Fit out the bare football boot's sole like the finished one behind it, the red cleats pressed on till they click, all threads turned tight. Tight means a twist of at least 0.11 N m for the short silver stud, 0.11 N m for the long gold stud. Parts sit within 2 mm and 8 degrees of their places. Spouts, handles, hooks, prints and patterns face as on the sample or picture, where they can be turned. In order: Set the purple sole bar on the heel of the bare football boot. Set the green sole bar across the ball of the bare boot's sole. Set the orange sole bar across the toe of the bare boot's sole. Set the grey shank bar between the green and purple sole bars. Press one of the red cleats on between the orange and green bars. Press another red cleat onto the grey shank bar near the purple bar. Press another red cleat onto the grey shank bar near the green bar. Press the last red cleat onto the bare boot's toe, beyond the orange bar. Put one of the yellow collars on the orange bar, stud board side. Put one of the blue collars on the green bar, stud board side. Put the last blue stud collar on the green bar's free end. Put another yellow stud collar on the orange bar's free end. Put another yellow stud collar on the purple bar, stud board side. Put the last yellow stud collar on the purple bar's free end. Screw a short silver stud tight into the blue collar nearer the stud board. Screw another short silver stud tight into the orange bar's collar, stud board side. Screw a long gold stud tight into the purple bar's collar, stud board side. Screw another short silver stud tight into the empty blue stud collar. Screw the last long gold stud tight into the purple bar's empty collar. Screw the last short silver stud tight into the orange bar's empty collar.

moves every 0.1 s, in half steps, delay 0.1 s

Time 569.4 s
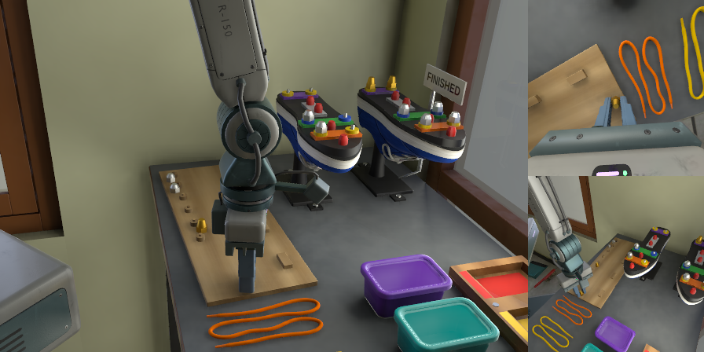C527 R496615397500600500496500400015e468473389

hold
hold
R500490500
R500480500501498501500
R497470503500494500500
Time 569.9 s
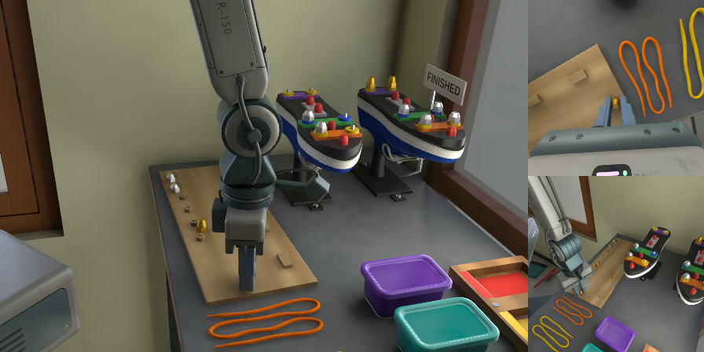C527 R496614397500600500496500400015e468472389

R493462507500490500500
R493452525500482500500
R496444544500472500500
R502442562500466500500
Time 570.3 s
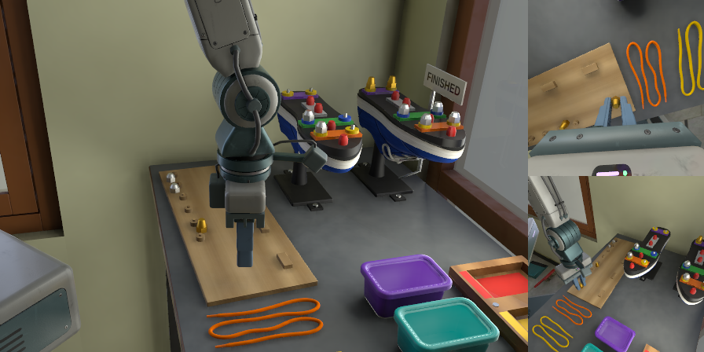C527 R495605400500600500507500400015e461467388

R506444570500464500500
R510448574500462500500
R513452577500462500500
R514454579500464500500
